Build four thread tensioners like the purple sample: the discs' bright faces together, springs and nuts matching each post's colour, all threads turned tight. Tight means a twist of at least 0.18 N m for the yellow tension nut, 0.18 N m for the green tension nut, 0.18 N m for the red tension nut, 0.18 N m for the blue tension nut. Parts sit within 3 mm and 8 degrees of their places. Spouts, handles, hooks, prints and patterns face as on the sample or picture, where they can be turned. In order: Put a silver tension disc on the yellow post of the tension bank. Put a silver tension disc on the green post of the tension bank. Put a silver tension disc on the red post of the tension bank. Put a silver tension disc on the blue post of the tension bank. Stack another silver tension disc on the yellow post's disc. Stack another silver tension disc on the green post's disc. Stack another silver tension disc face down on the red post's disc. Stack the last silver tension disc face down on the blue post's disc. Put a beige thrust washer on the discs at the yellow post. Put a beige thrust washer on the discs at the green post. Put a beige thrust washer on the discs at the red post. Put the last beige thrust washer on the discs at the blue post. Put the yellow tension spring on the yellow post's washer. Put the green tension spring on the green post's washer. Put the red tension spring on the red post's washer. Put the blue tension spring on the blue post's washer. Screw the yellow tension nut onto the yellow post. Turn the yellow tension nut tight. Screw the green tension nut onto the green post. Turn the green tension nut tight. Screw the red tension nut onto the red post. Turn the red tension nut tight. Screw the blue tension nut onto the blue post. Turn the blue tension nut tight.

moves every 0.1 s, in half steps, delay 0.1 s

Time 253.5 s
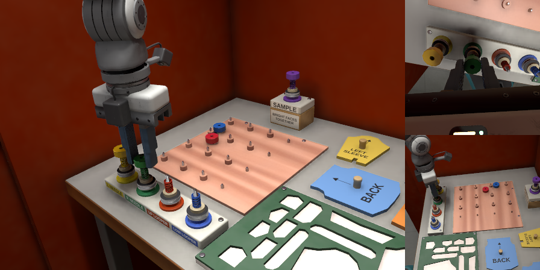C527 R468576379499600500587500451027e457438333

R500500500500586500500
R500500500500606500500
R500500500500610500500
R500500500500610500500
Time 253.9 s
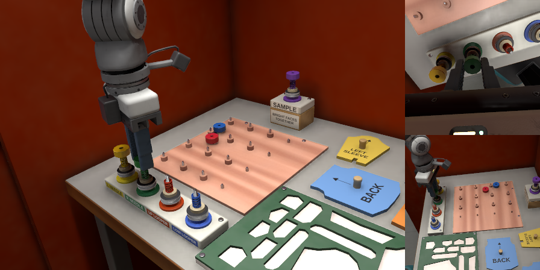C527 R468577379500600500532500405027e457438333

R500500500500610500500
R500500500500610500500
R500500500500610502500
R500500500500610502500
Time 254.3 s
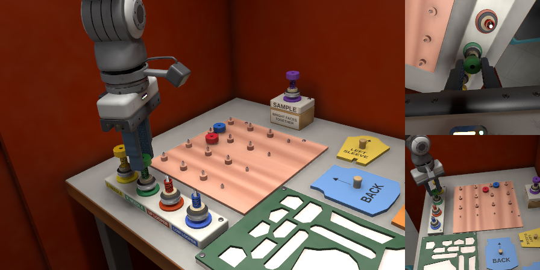C527 R468577379500600500452500412027e457438333

R500500498500610500500
R500500498498610500500
R500500498498610502500
R500500498500610500500
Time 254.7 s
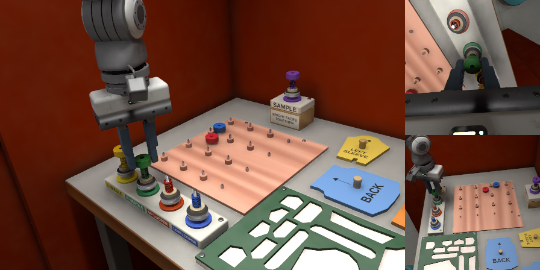C527 R468577379500600500403500477027e457438333

R500500498500610502500
R500500498500608502500
R500500498500610502500
R500500498500610502500
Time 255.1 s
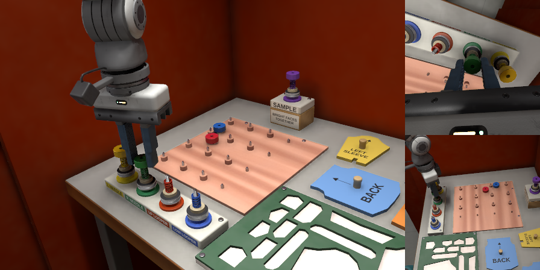C527 R469577379500600500417500556027e457438333

R500500498500610502500
R500500498500610502500
R500500498500610502500
R500500498500610502500
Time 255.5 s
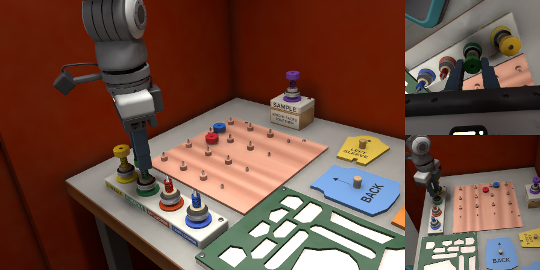C527 R469577379500600499485501599027e457438333

R500500500500610502500
R500500500500610500500
R500500500500610500500
R500500500500610500500
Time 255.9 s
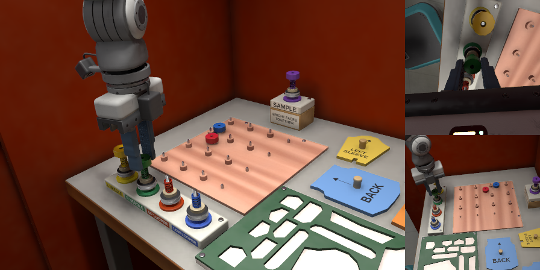C527 R469577379499600500563501577027e457438333

R500500500500608500500
R500500500500608500500
R500500500500602500510
R500500500500564500500
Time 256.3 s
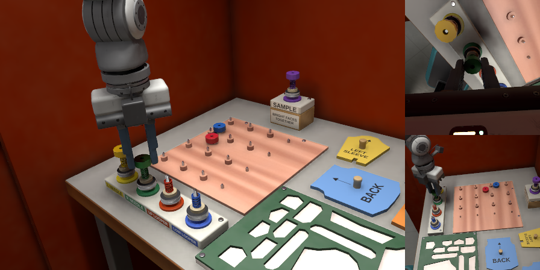C527 R468577379500600500600500508027e457438333

R500500500500524500500
hold
hold
hold
R500498500500452500500
